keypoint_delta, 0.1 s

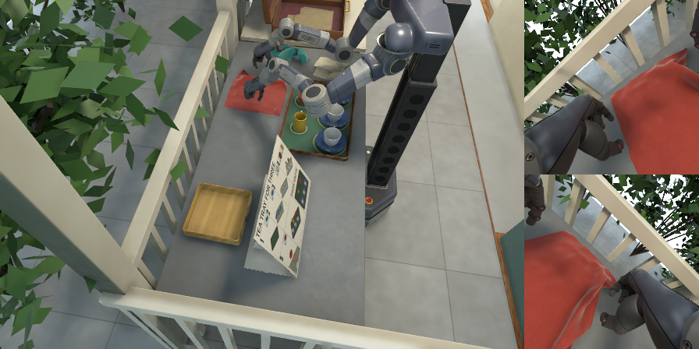R -3 1189 1496, 0 100 0, -100 0 5, 20, tips 16 22 124, 16 72 125, 6 44 74, -10 40 66, -21 39 59. L -41 1191 1269, 0 100 0, 98 0 -19, 23, tips 15 -20 125, 15 -74 126, 6 -43 74, -10 -40 66, -21 -39 60. Base. Camera 1270, 0 82 57, 100 0 0

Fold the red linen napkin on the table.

R492528496503500499494500498t500498500i500502500m500500501r500500500l500500500 L495529497496499502505499500t500500500i500500500m500499500r499500500l500500500 B500500500
